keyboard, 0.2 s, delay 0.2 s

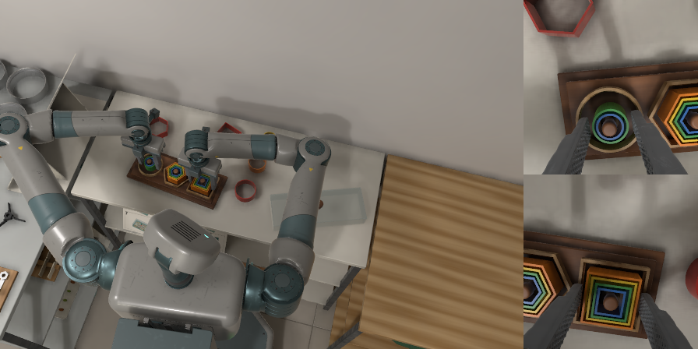R -137 1584 724, 0 100 0, 94 0 -35, 71. L -320 1584 793, 0 100 0, 95 0 -30, 51. Base. Camera 1633, 3 90 43, 100 -4 0

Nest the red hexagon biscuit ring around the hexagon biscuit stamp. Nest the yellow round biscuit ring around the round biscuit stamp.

R> r8 z6 L> r8 z5
